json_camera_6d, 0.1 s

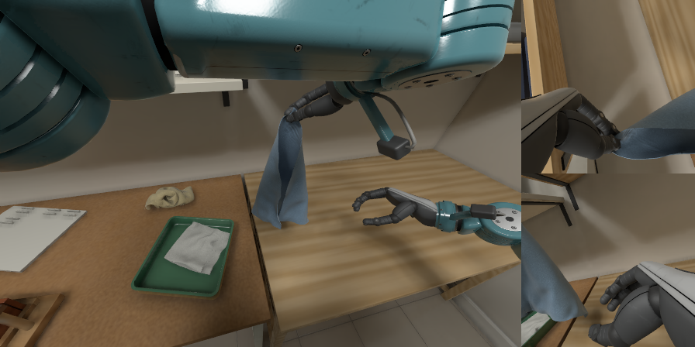R 259 100 439, -88 42 24, -10 -64 76, 31, tips 15 23 124, 21 70 126, 5 70 125. L 64 -112 341, -66 22 72, -51 57 -64, 0, tips 15 -43 124, 22 -51 126, 4 -44 123. Base. Head -12 38. Camera 551, 0 -79 -62
{"right": {"position": [0.259, 0.100, 0.439], "rotation": [-0.473, -0.645, -0.601, -0.099, -0.638, 0.763], "gripper": 0.031, "thumb": [0.015, 0.023, 0.124], "index": [0.021, 0.070, 0.126], "middle": [0.005, 0.070, 0.125]}, "left": {"position": [0.064, -0.112, 0.341], "rotation": [0.548, 0.792, 0.270, -0.509, 0.571, -0.644], "gripper": 0.000, "thumb": [0.015, -0.043, 0.124], "index": [0.022, -0.051, 0.126], "middle": [0.004, -0.044, 0.123]}, "base": [0.000, 0.000, 0.000], "head": [-0.209, 0.664]}

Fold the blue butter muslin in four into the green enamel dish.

{"right": {"position": [0.256, 0.108, 0.441], "rotation": [-0.409, -0.702, -0.584, -0.014, -0.635, 0.773], "gripper": 0.031, "thumb": [0.015, 0.023, 0.125], "index": [0.021, 0.069, 0.126], "middle": [0.005, 0.070, 0.125]}, "left": {"position": [0.064, -0.112, 0.341], "rotation": [0.547, 0.792, 0.271, -0.508, 0.571, -0.644], "gripper": 0.000, "thumb": [0.019, -0.072, 0.110], "index": [0.019, -0.029, 0.115], "middle": [0.005, -0.038, 0.120]}, "base": [0.000, 0.000, 0.000], "head": [-0.212, 0.664]}
